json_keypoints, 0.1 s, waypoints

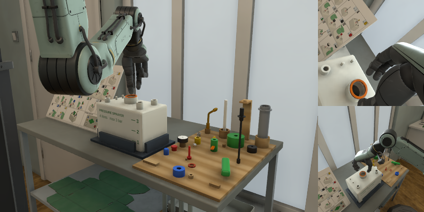R 134 516 210, 1 3 -100, 4 100 3, 54, tips 20 20 149, 31 92 150, 8 92 150, -13 49 80. Base. Camera 301 -458 385, -7 97 -24, 100 7 -1
{"arm": {"points": [132.7, 512.1, 330.0, 132.2, 479.4, 208.8, 135.4, 552.8, 211.3], "thumb": [19.8, 19.5, 148.7], "index": [30.8, 92.2, 150.3], "middle": [8.3, 92.0, 149.7], "ring": [-13.4, 48.5, 79.6]}, "base": [0.0, 0.0, 0.000]}

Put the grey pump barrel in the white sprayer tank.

{"arm": {"points": [132.4, 512.3, 329.0, 131.4, 478.5, 208.0, 134.7, 552.6, 210.1], "thumb": [19.8, 19.6, 148.7], "index": [30.7, 92.3, 150.3], "middle": [8.3, 92.1, 149.7], "ring": [-13.4, 48.5, 79.7]}}
